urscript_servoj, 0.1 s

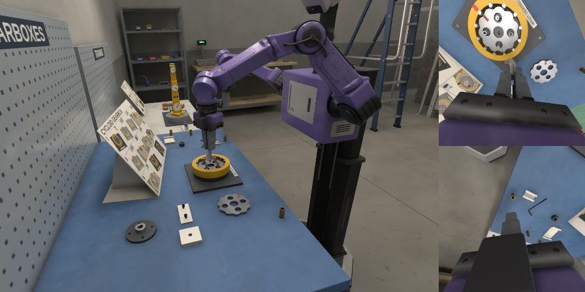R joints 133 71 67 127 71 120 68, 380 -260 203, 0 0 -100, 82 57 0, 0. L joints 145 -11 9 81 25 -73 70, 559 118 161, 0 0 -100, -60 80 1, 10. Torso joints 719. Base. Camera 728 894 514, -23 -88 -41, -96 27 -3
servoj([2.3294, 1.2456, 1.1762, 2.2091, 1.2405, 2.0976, 1.1858]) # right
rq_move(255) # right
servoj([2.5292, -0.1990, 0.1612, 1.4204, 0.4283, -1.2819, 1.2148]) # left
rq_move(227) # left
set_torso([0.719])
set_base([0.000, 0.000, 0.0000])

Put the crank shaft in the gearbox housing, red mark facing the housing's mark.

servoj([2.3299, 1.2466, 1.1765, 2.2103, 1.2404, 2.0977, 1.1861]) # right
rq_move(247) # right
servoj([2.5245, -0.1960, 0.2845, 1.4232, 0.3412, -1.2613, 0.9412]) # left
rq_move(255) # left
set_base([0.000, 0.000, 0.0005])
